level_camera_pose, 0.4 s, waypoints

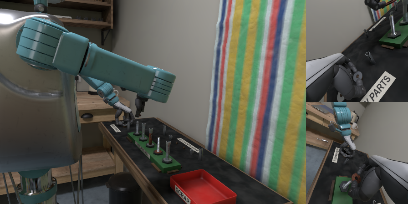R -58 298 1047, -13 99 1, 9 0 100, 13, tips 18 27 107, 18 65 108, 7 45 64. L -139 403 1218, 3 99 -14, -97 0 -23, 12, tips 17 -27 107, 18 -65 108, 6 -44 69. Base. Camera 422, 1 21 98, 100 -4 0
R485575512487599501509500600013t500500500i500500500m500500500 L465601554503599486403500477012t500500500i500500500m500500500 B500500500

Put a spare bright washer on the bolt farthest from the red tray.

R496574492489599503527500596000t500505498i501494498 L469587547503599486402500479000t500497498i501506498m500499497
